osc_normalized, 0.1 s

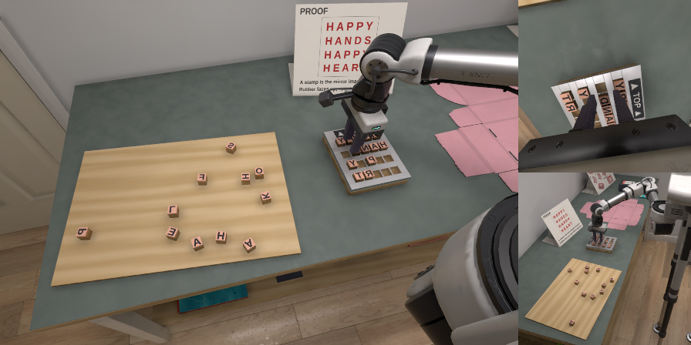R 636 -112 73, 0 -1 -100, 100 -2 0, 31. Base. Camera 244 208 612, 55 -13 -83, -24 -97 0

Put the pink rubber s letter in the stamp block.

[0.050, 0.146, 0.006, 0.007, 0.002, -0.088, 0.44, 0.000, 0.000, 0.000]
